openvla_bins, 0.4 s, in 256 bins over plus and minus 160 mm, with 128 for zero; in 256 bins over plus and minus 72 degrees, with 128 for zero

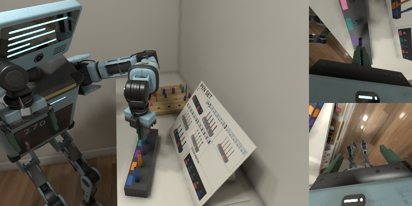R -368 104 648, 4 84 54, -62 45 -65, 110. L -49 132 806, 4 84 54, 84 27 -47, 4. Base. Camera 1489, -4 -84 -54

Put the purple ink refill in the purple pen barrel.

128 128 128 128 128 128 255 128 135 133 128 128 128 0 128 128 128
